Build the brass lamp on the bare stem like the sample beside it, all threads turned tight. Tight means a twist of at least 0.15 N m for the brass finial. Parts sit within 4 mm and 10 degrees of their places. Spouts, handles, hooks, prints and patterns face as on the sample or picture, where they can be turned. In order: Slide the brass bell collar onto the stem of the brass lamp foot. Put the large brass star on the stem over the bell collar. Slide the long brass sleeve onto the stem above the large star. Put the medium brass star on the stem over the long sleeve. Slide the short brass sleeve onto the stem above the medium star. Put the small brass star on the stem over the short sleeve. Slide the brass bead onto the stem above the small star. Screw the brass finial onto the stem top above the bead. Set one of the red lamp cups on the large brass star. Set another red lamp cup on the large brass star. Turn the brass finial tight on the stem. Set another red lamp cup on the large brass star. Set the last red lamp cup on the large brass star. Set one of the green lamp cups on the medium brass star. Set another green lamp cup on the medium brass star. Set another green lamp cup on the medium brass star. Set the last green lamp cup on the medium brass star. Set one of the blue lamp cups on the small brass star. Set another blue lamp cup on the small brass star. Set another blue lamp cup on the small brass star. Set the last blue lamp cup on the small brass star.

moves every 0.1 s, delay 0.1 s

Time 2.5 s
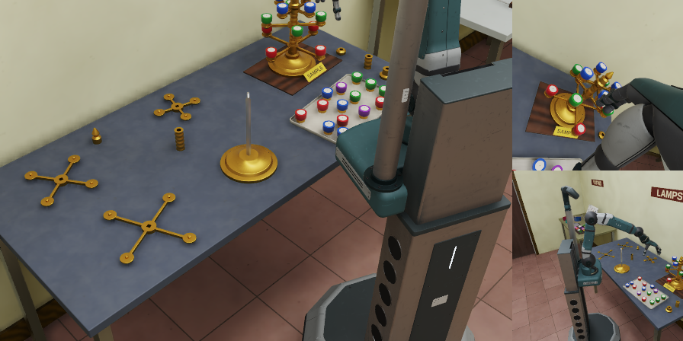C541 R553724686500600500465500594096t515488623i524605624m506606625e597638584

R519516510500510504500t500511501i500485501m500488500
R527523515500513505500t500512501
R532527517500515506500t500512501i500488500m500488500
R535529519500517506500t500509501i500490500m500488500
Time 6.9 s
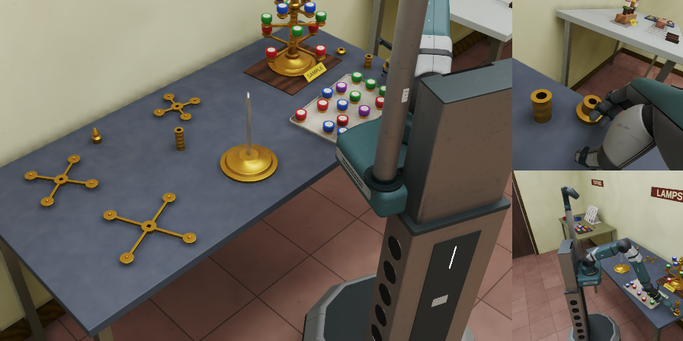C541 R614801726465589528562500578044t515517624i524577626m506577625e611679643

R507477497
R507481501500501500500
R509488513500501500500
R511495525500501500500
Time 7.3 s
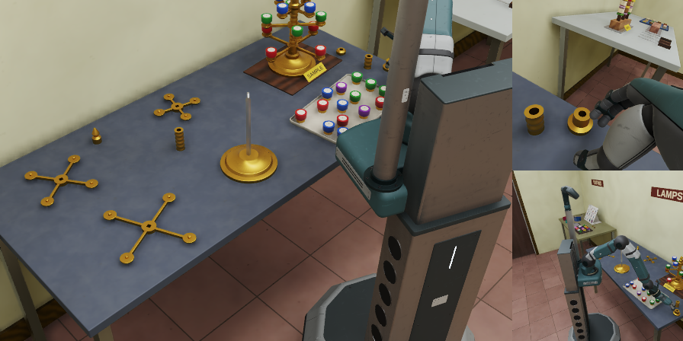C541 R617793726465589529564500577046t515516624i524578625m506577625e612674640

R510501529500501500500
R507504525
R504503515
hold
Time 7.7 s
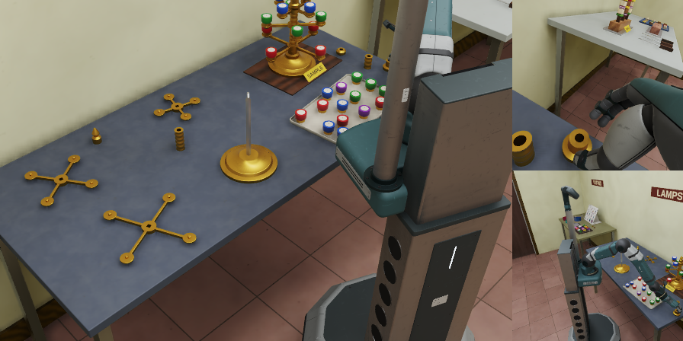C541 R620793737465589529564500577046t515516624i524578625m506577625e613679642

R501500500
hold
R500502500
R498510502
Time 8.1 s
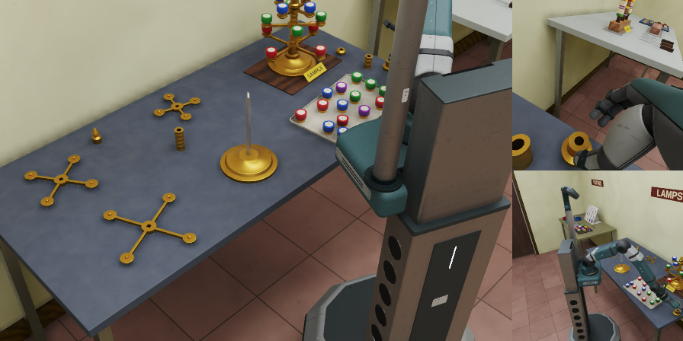C541 R620794737465589529564500576046t515516624i524578625m506577625e614680643

R495518504
R494521505500499500500
R495517504t500507500i500494500m500494500
R497510502t500513500i500488500m500488500
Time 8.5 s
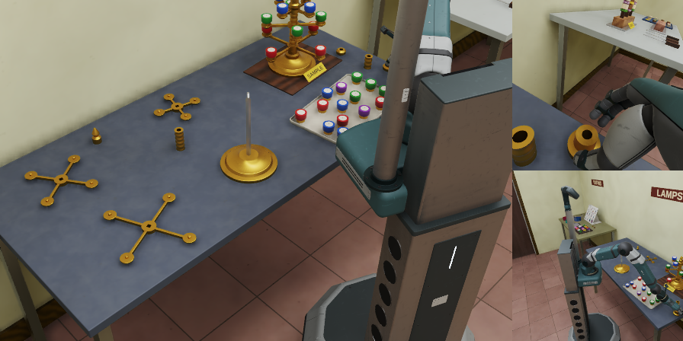C541 R618801739465589529564500577044t515517624i524577625m506576625e613686646

R499505501i500488500m500488500
Rt500502500i500499500m500499500
R500500500t500506498i500498499m500498498
Rt501513496i499495498m500495497
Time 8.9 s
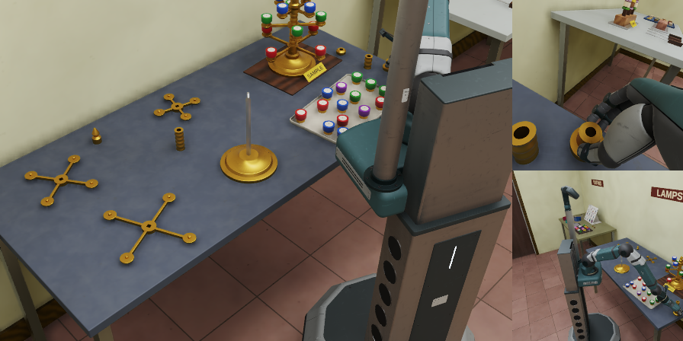C541 R618803739465589529564500577028t515526624i524569625m506568625e613687647

Rt502520494i499489497m500490496
Rt502517495
Rm500491498
R500499500
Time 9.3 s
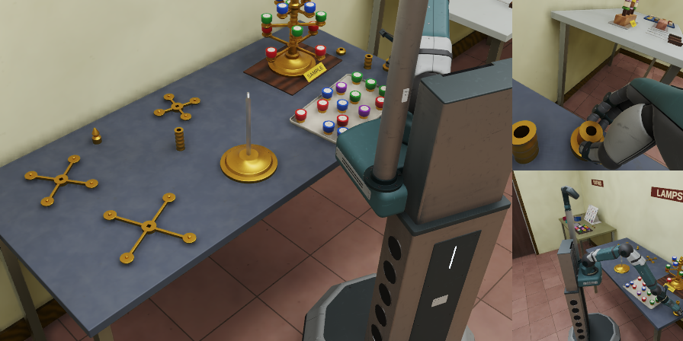C541 R618803739465589529564500577023t515529623i524567625m506566624e613687647

R500496500
R500492500
R500489500
R500488498
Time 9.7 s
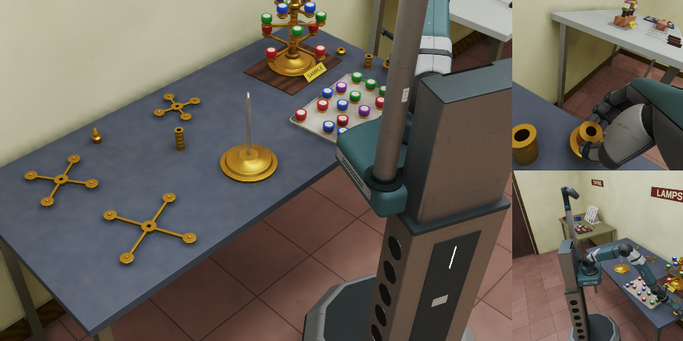C541 R618800739465589529564500577023t515529624i524567625m507566625e613685646

R504482494
R509474488500502500500
R515468478500503500500
R521466470500505500500
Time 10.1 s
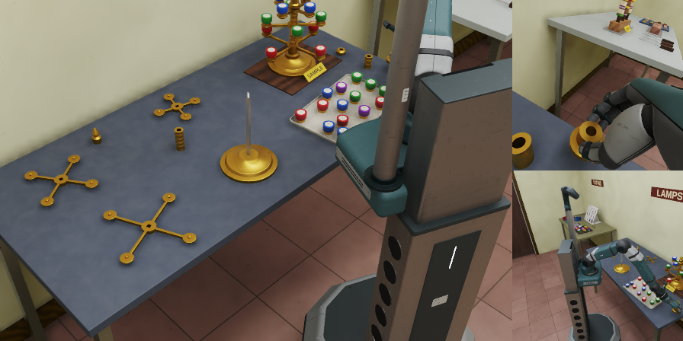C541 R622790734466589530565500576023t515529624i524567625m507566625e614676641

R525467465500506500500
R527469463499506500500
R527470462499506500500
R528470462500507500500
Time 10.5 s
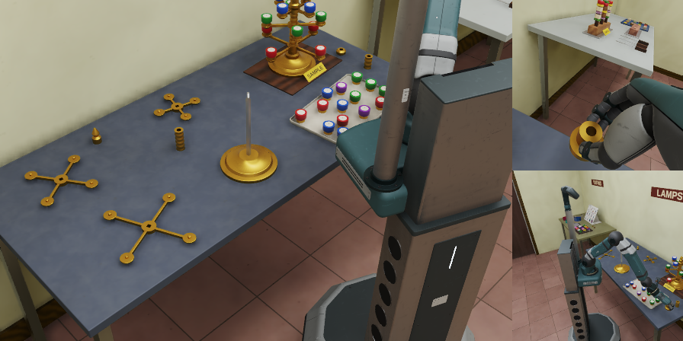C541 R633777719468589533572500570023t515529624i524567625m507566625e617662628

R528470462500507500500
R528470462499507500500
R528471462499508500500
R528471462500508500500
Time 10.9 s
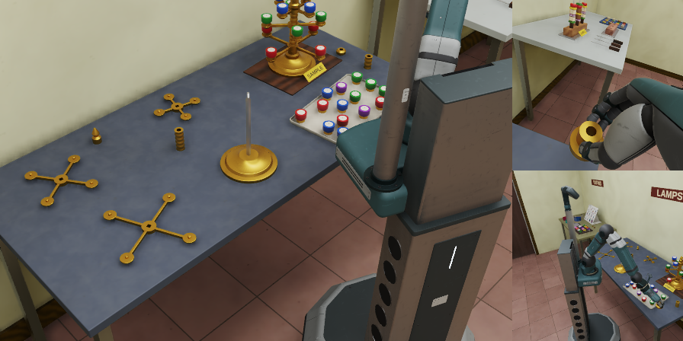C541 R643766705472589536578500563023t515529624i524567625m507566625e618653617

R528471462500508500500
R529470462499509500500
R529470462499509500500
R529470462500509500500
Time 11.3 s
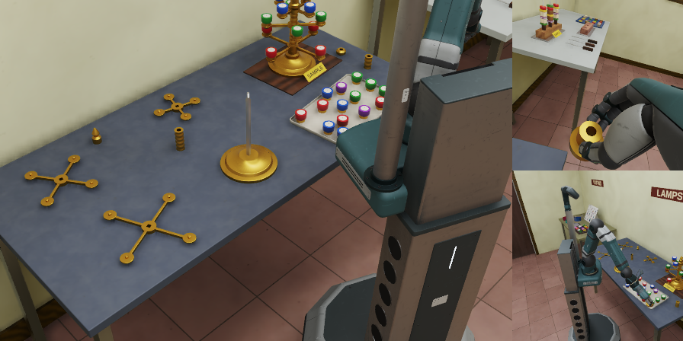C541 R655752687477589539586500551023t515529624i524567625m507566625e616642597

R529470461500510500500
R529471461499510500500
R528471461499510500500
R528471462500511500500
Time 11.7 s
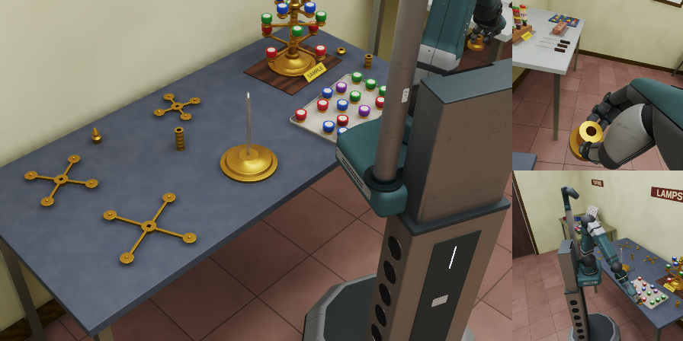C541 R665742673482589542592500540023t515529624i524567625m507566625e612639585

R524475467500510500500t503517495m499491496
R520481475499507500500
R512489486499504500500
R506496494
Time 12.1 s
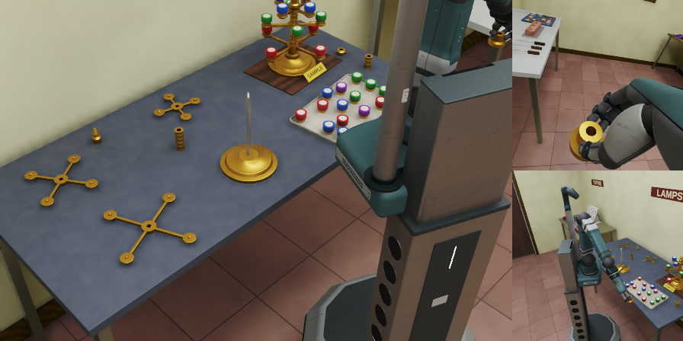C541 R674732661487589544596500528023t516528624i524567625m506565625e605637573

hold
hold
R500499500
hold
B498500502
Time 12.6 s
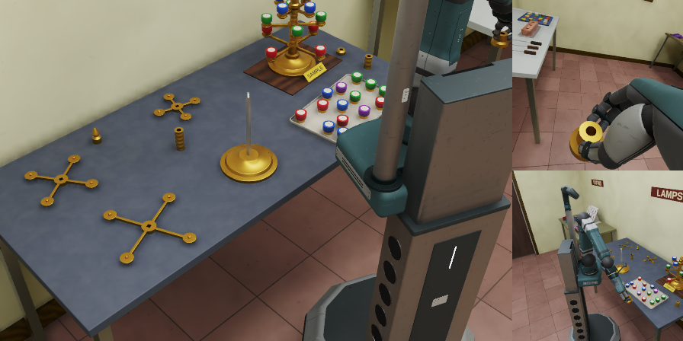C541 R675732661487589544596500528023t516528624i524567625m506565625e605637573

B494500510
B487500521
R500499499 B479499533
B472499543
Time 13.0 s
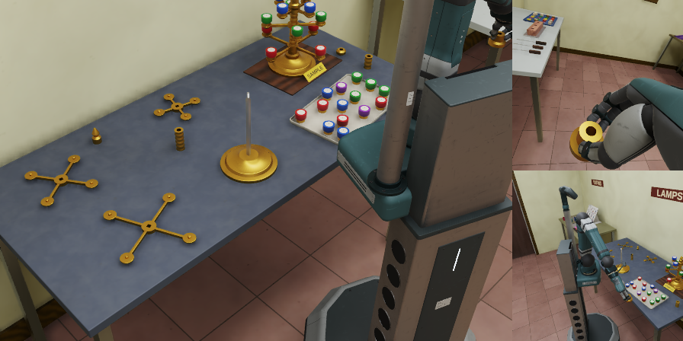C541 R672732660486589543595500531023t516528624i524567625m506565625e606637571

R500499499 B466498551
B461498559
R499499500 B456497566
B453497572
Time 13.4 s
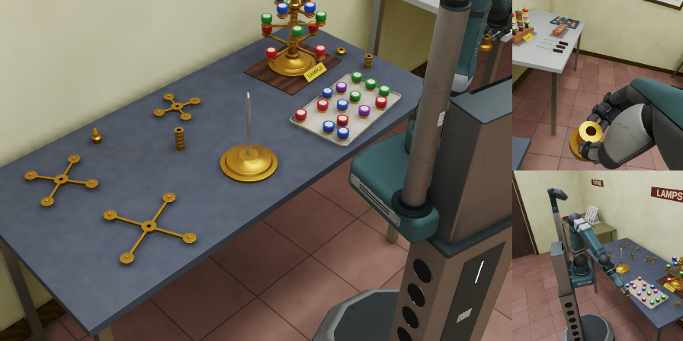C541 R659732655478589539587500549023t516528624i524567625m506565625e611637554

B450496576
B448496579
B447496580
B447496579
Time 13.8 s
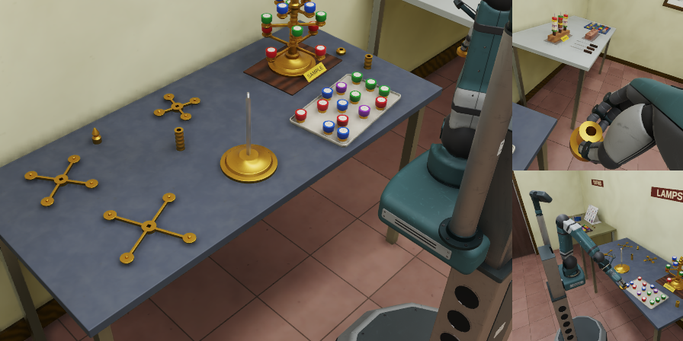C541 R644732644469589533574500568023t516528624i524567625m506565625e621637535

B448496578
B451496574
B455497569
B459497562
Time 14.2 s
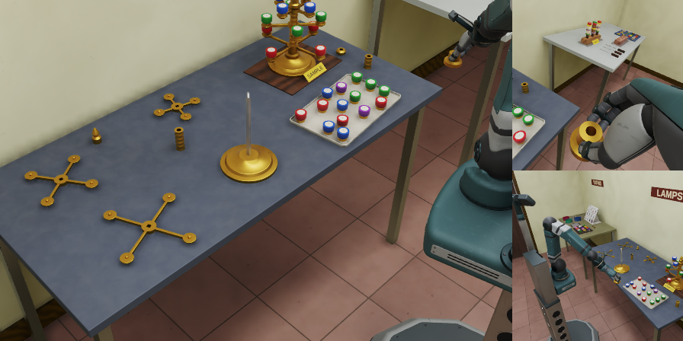C541 R633732631462589526557500582023t516528624i524567625m506565625e635637520

B464498555
B469498547
R500500500 B475498537
B482499527
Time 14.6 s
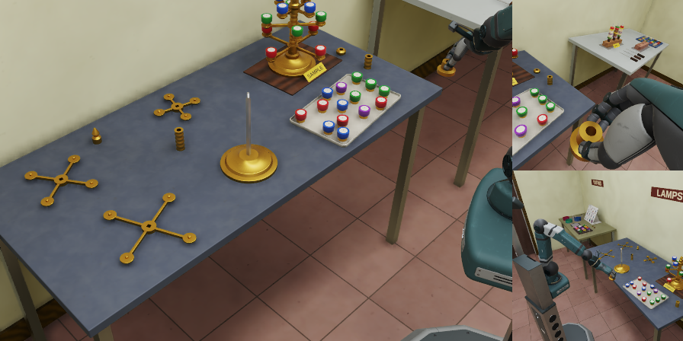C541 R628732622459589520544500590023t516528624i524567625m506565625e646637512

B490499515
R500500501 B497499507
B506499509
B517499518
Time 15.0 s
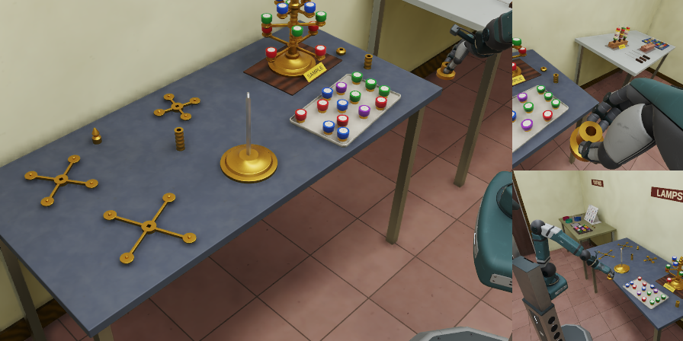C541 R627732620459589519542500591023t516528624i524567625m506565625e647637511

R498499500 B528500531
B538501543
R498499500t501517495 B546502552
B553503557
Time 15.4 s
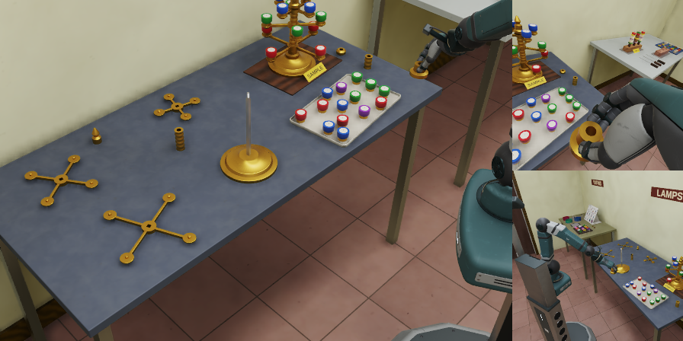C541 R601732621457589515533500594023t516528624i524567625m506565625e632637514

R499500500 B560504563
B565504567
B568505569
B569505570
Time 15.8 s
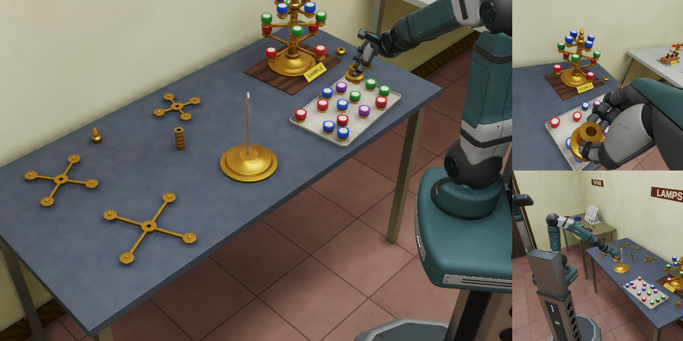C541 R554732615455589506515500599023t515528624i524567625m506565625e604637515

R500499499 B570505569
B567505565
B564505562
B558504556
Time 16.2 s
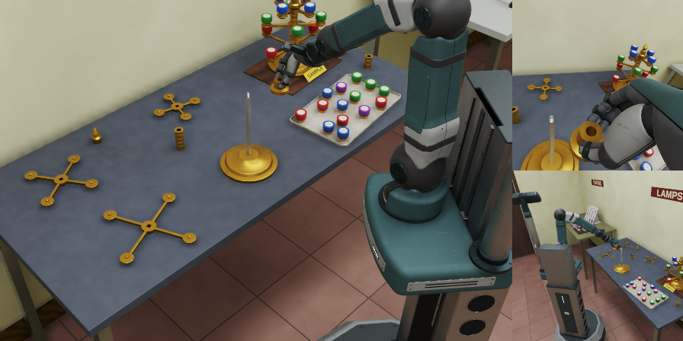C541 R511732601455589498497500600023t515528624i524567625m506565625e582637513

B551503547
R501499500 B543503539
B534502531
R501499500 B524502521
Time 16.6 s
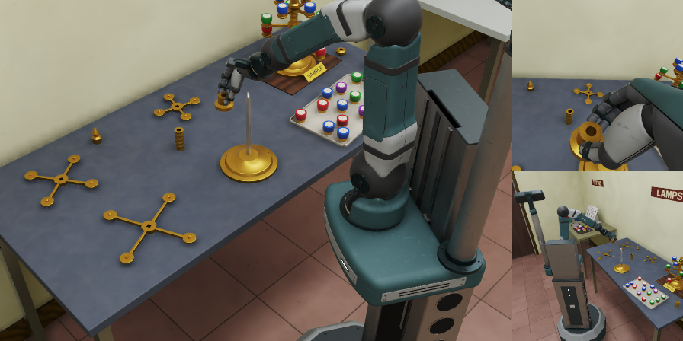C541 R476732583456589492482500598023t515528624i524567625m506565625e556637505

B513501511
R502499501
hold
hold
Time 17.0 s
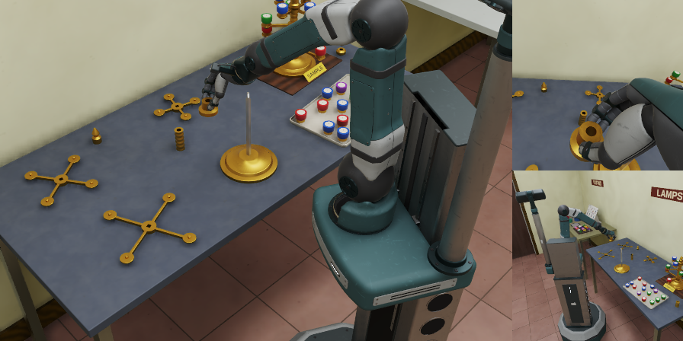C541 R472732581456589491481500598023t515528624i524567625m506565625e553637504

hold
R509500512500504500500 B500500500
R521501526500508500500
R529502536500511500500
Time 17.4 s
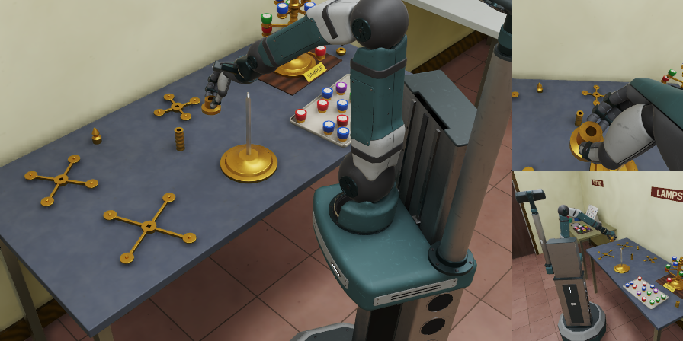C541 R476733586455589493486500599023t515528624i524567625m506565625e553637505

R533502541500512500500
R535502545501513500500
R535504545501512500500
R531507538500510500500
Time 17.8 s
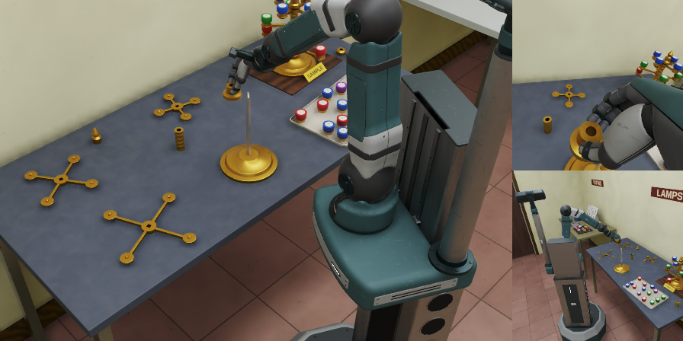C541 R489734604454589501503500600023t515528624i524567625m506565625e550638511

R524508529500508500500
R515505517
hold
hold
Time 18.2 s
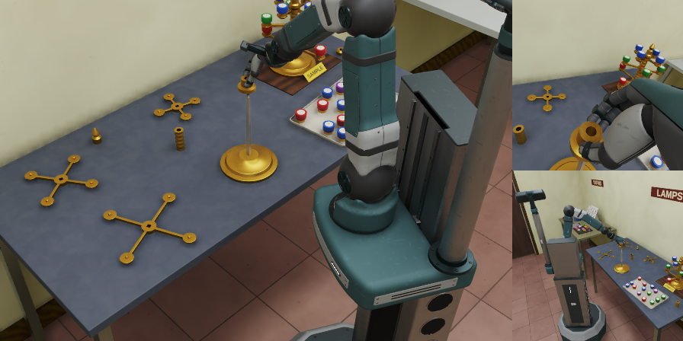C541 R495736612455589505511500599023t515528624i524567625m506565625e549639516

hold
R501499500500500500500
hold
R501502500501499499500
R501507499502498498500
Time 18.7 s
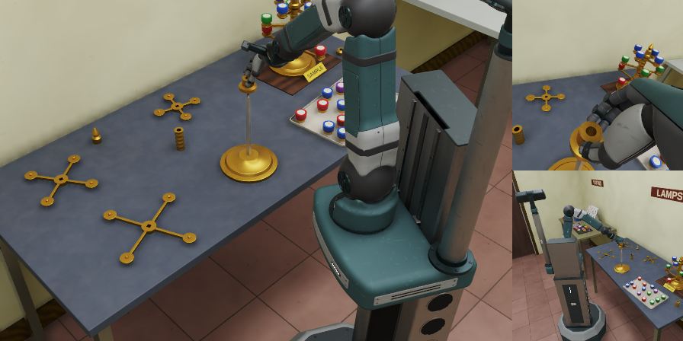C541 R496737612455589505510500599023t515528624i524567625m506565625e549639516

R500511499502498498500
R500512499
R500513500
R500513500500500500500
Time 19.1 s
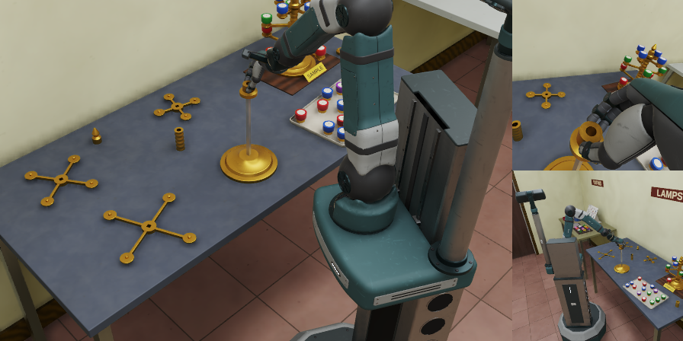C541 R496742611457590506508498600023t515528624i524567625m506565625e548639519

R500518500
R500527499
R500536500
R500541500
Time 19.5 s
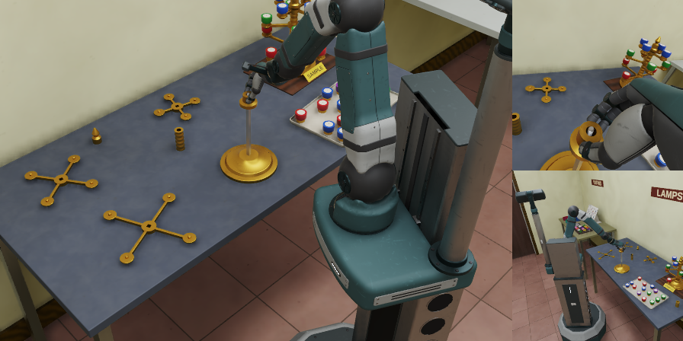C541 R496753611457590505508498600023t515528624i524567625m506566625e544642527

R500544500t503516496m500491496
R500544500
R501545500
R501545500
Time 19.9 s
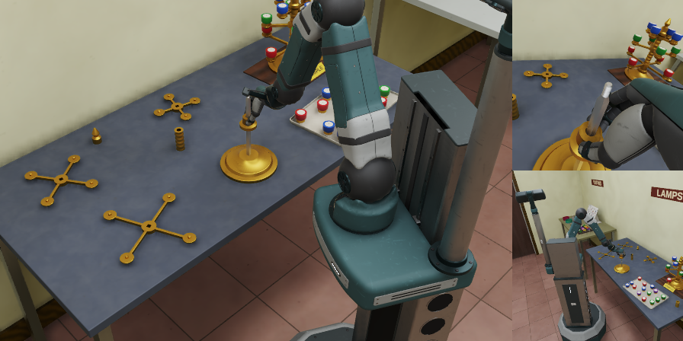C541 R496772611457590505508498600023t516528624i524567625m506565625e537650542

R501543500
R500541499
R500534499
R501524500
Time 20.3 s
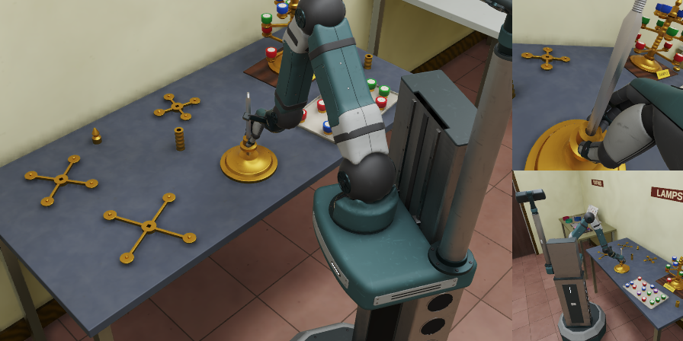C541 R496788611457590505508498600023t516528624i524567625m506565625e532658552

R501513500
hold
R500500500
hold
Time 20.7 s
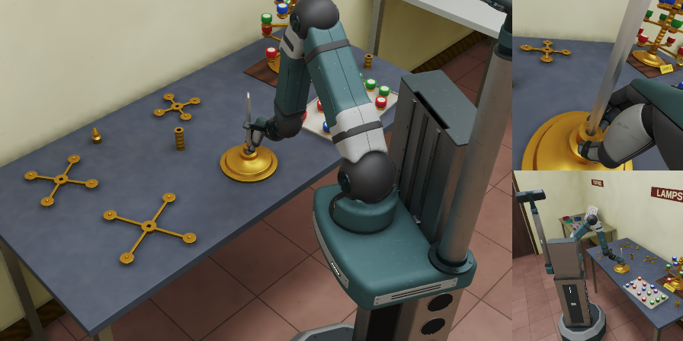C541 R496793611457590505508498600023t516528624i524567625m506565625e530664557

Rt501517495
Rt500509498i499496499m500495498
Rt500499500i500499500m500499500
Rt500498500i500502500m500502500
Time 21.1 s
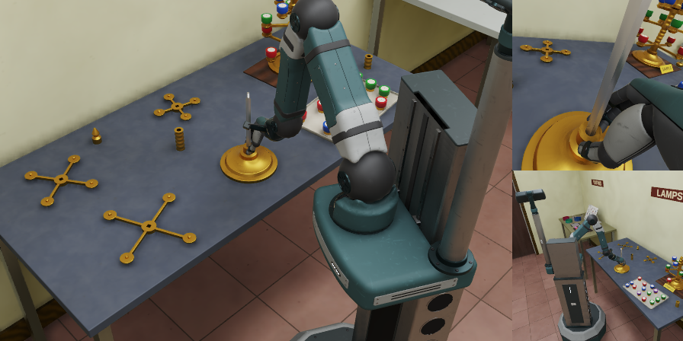C541 R496793611457590505508498600024t516527624i524567625m506565625e530664557

R500499500t500496500i500504500m500505500
Rt500490500i500510500m500511500
Rt500490500i500510500
R503493499t500493500i500505500
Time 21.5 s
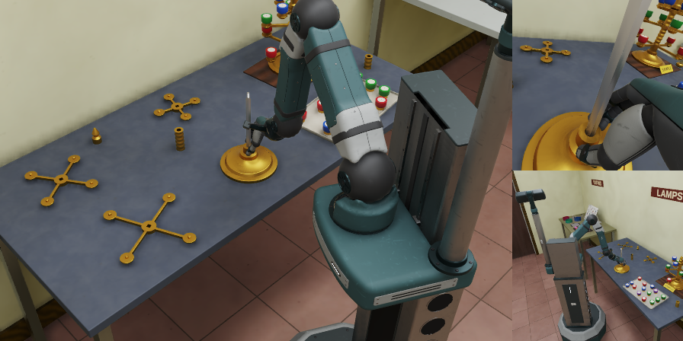C541 R496793612457590505508498600041t516519624i524576625m506574625e530663557

R509482498500502500500i500501500
R515471497500503500500
R519463495500503500500
R519457492500503500500t499500500
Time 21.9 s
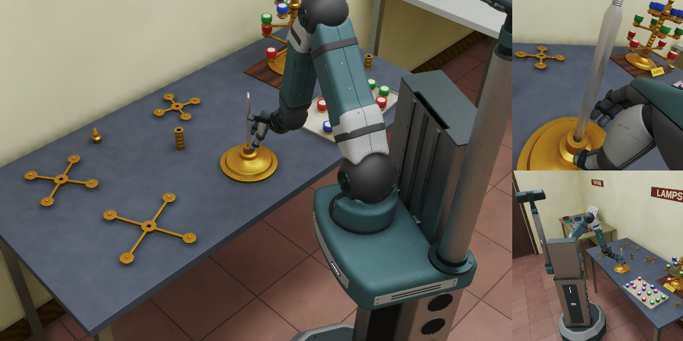C541 R502782610457590507512498599045t516516624i524577625m506577625e536655549

R517455488500503500500
R511454485500501500500
R505454482
R499459482500498500500
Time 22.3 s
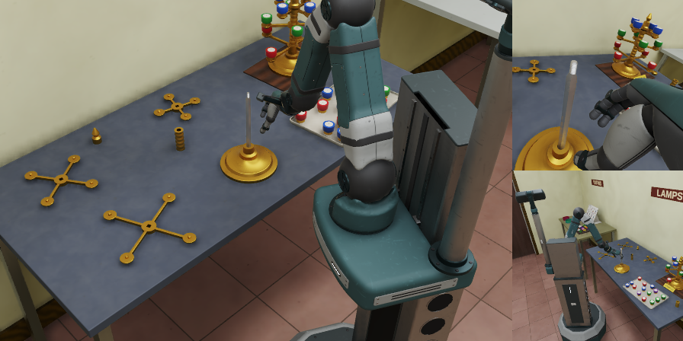C541 R507762604457590508514497599045t515516624i524577625m506577625e545642528

R496467485500497500500
R495478491
hold
R498498499
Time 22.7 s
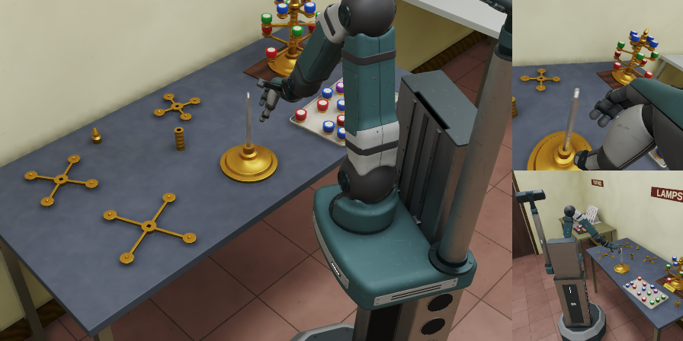C541 R505753600457590508511497599045t515516624i524577625m506577625e549639517

hold
hold
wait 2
Rt500497501i499505501m500496499
Rt500489502i497514502m499480488
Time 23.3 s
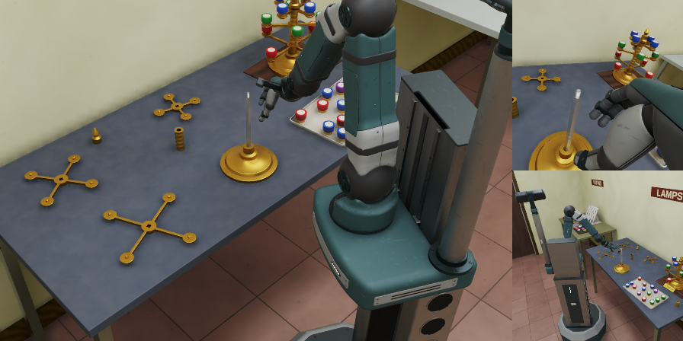C541 R505753600456590507511497599046t515516624i524578625m506576625e549639517

Rt500479501i495520501m499472472
Rt500476498i494523498m500472457
Rt501482497i494516497m501486463
Rm501495480
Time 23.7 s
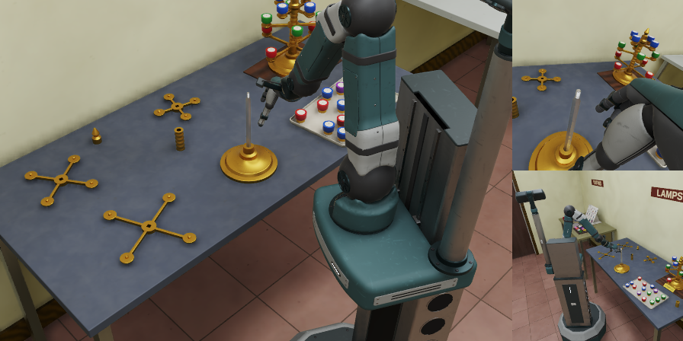C541 R505753600456590507511497599066t515492624i517603625m506544584e549639517

Rm501498493
Rm500500496
R498500498499499499500t499505501i499493501
R490502488497497499500t500511501i500487501
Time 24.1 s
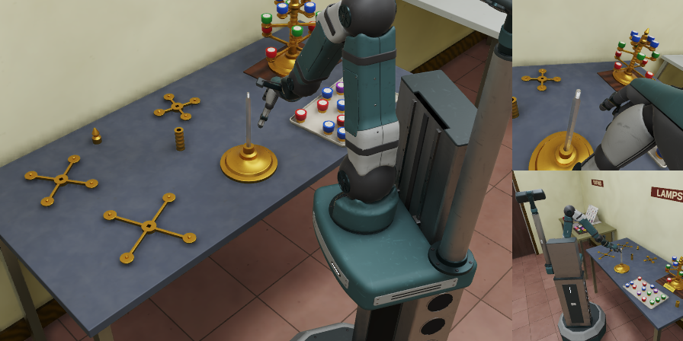C541 R505753599457590507511498599069t515489623i515602625m506544575e549639517

R479505477494495499500t500514501
R467510472494492500500t500512500
R458515472496490501500t500511500i500493499
R453520472498489503500t500501500i499500500
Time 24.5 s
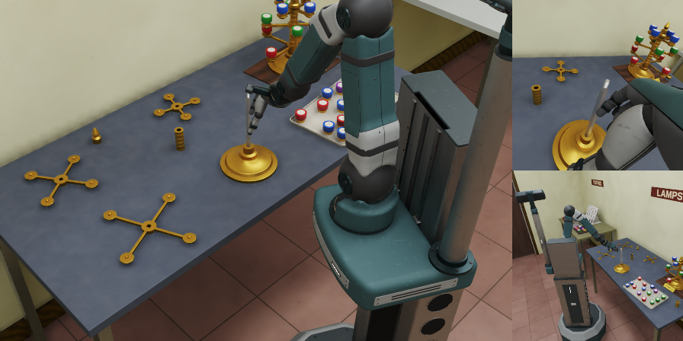C541 R495756590457590497502504600049t515503624i515590626m506544574e548639516

R453523472500490504500t500506500i500493500m500500499
R454525471500490505500i500496500m500499500
R455526470501490506500t499504500i500497500
R456526469501490506500t500504500i500497500m500500501
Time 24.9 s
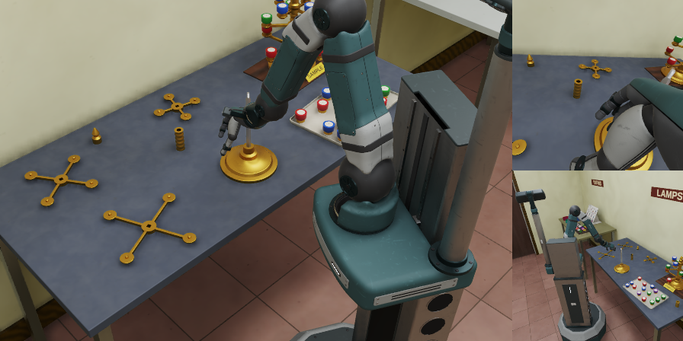C541 R476765579453588490487504599040t515509624i515584626m506543574e538642523

R456527468501490507500t500504500i500495500m500500499
R456527468501491507500t501511499i501488499m500500497
R457527468500491507500t500502500i500498500m501500500
R458527468500491507500t500499500i500503500m500500501
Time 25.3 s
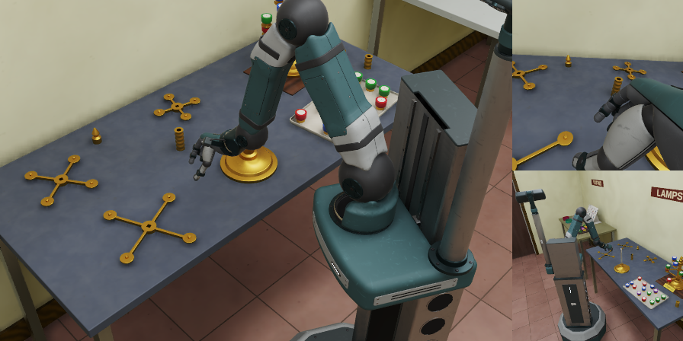C541 R456778565447583484471501596028t516517624i516576625m506543572e517652530

R459528468500492507500
R459530469499492507500i500503500
R461532471499493506500
R469531478499494505500
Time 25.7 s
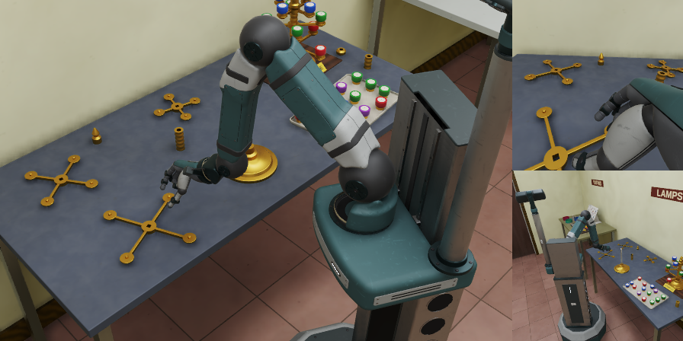C541 R439790553442578477461498592034t515513624i515581625m506543574e500666530

R479528485
R490517492500498502500
R496506497
hold
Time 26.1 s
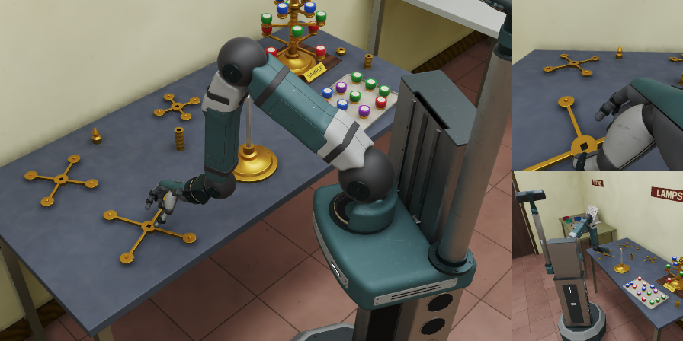C541 R433798549441577475458497590034t515513624i515581625m506543574e493674531

hold
R497510499
R494519498500499500500
R494521498
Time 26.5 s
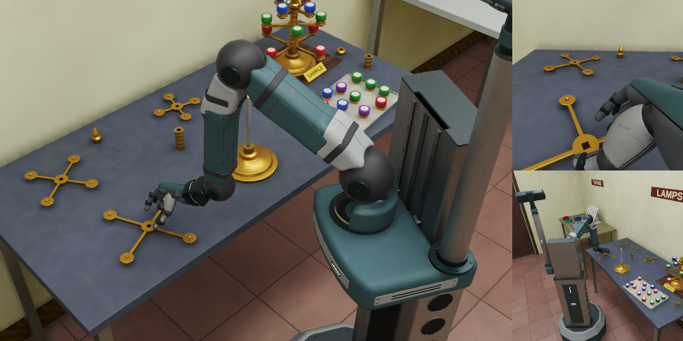C541 R433801548441577474457498590034t515513624i515581625m506543574e492675531

R496517498t500506500i500494500
R498511499t500512500i500488500
R499505500500500500500t500512500i500488500
Rt500504499i500496499
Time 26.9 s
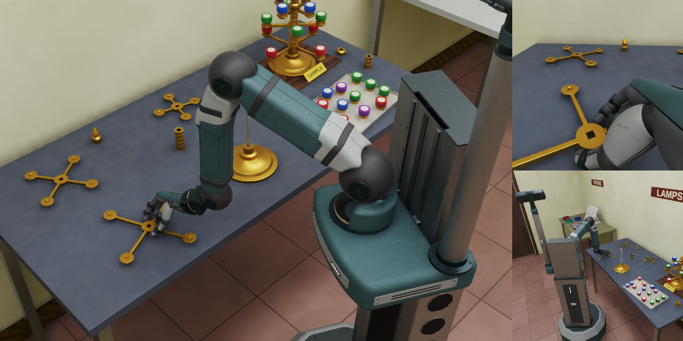C541 R431807548441576474457498590022t516521625i515572626m506543574e488682532

R500501500t500516496i502485496m500500498
Rt502530490i504470489m500500497
Rt502535488i504466487m500500497
Rt502533488i504468487m500500497
Rt500526492i501475491m500500497
